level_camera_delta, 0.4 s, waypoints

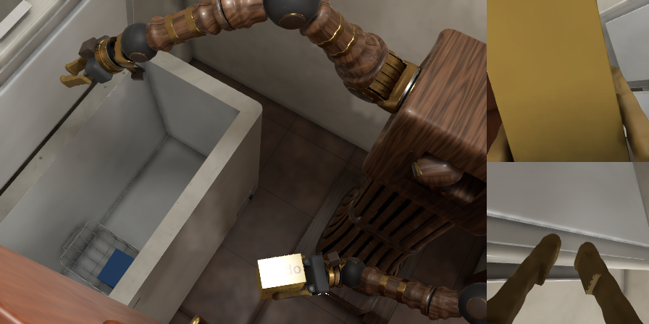R -368 883 562, -81 58 4, -15 -14 -98, 16. L 69 1160 183, -92 -37 -13, -14 0 99, 63. Camera 2186, -1 93 38, 100 1 0

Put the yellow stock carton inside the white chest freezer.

R578529420504491473510 L485498510501500491495
